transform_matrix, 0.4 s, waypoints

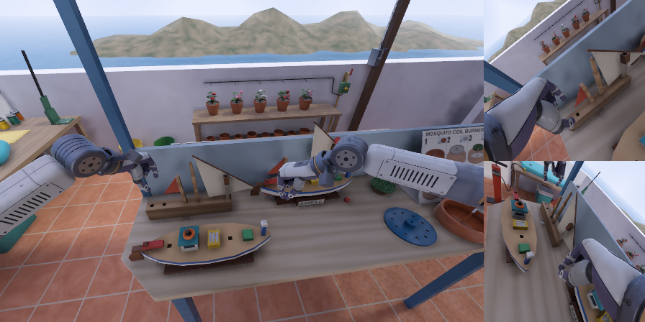R 517 -195 196, -2 11 -99, 66 75 7, 0, tips 13 40 123, 18 51 125, 6 44 69, -10 41 62, -21 39 56. L 609 210 219, 4 -16 -99, -97 21 -7, 26, tips 15 -18 125, 15 -76 126, 7 -43 74, -10 -40 66, -21 -39 60. Base. Camera 135 -12 641, 78 -11 -61, -13 -99 0
right matrix: -0.750 0.661 -0.021 0.517 0.655 0.748 0.111 -0.195 0.089 0.069 -0.994 0.196; gripper: 0.000; thumb: 0.013 0.040 0.123; index: 0.018 0.051 0.125; middle: 0.006 0.044 0.069; ring: -0.010 0.041 0.062; little: -0.021 0.039 0.056
left matrix: -0.221 -0.975 0.036 0.609 -0.964 0.212 -0.163 0.210 0.151 -0.071 -0.986 0.219; gripper: 0.026; thumb: 0.015 -0.018 0.125; index: 0.015 -0.076 0.126; middle: 0.007 -0.043 0.074; ring: -0.010 -0.040 0.066; little: -0.021 -0.039 0.060
base: 0.000 0.000 0.000

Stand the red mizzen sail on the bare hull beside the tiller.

right matrix: -0.721 0.693 -0.024 0.520 0.686 0.717 0.121 -0.200 0.101 0.071 -0.992 0.198; thumb: 0.014 0.044 0.122; index: 0.018 0.048 0.124; ring: -0.010 0.041 0.061; little: -0.021 0.040 0.055
left matrix: -0.005 -1.000 0.002 0.648 -0.953 0.004 -0.302 0.155 0.302 -0.003 -0.953 0.238
